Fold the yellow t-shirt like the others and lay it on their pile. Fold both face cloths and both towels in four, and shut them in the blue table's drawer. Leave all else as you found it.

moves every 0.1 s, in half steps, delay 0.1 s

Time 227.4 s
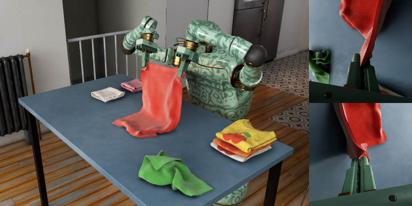C523 R484628666492588453429462441003e457620742 L525626617471593476571538560003e598592589

R547540538513500485500 L547540538511500485500
R548538541513500485500 L548540541513500485500
R546536540513500485500 L547536538513500485500
R540528534511500487500 L538528531513500487500
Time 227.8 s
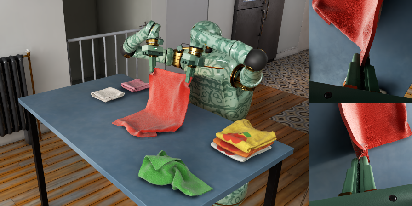C523 R495637675503593462425477438003e456626743 L537635626482597484574524563003e598596586

R528518524507498490500 L528520524509500490500
R515510511506498494500 L515510513
R507502504 L507502504501500496500
L502498501
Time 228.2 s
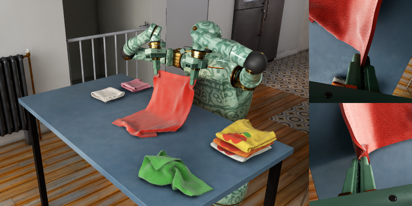C523 R499640678508594466425483436003e456629743 L540638629487598488575518564003e598597585

hold
hold
hold
hold
